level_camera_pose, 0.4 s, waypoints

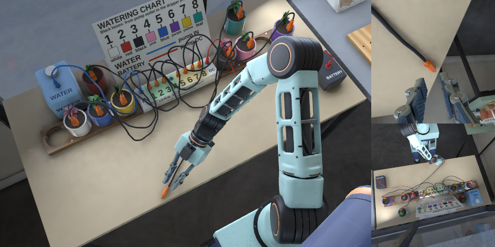R -55 1136 281, -47 70 -53, 75 1 -66, 24. Base. Camera 1200, -1 92 40, 100 1 0
R486784320453570447575501434024 B500500500

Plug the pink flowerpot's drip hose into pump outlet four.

R482794317465570438587500450024
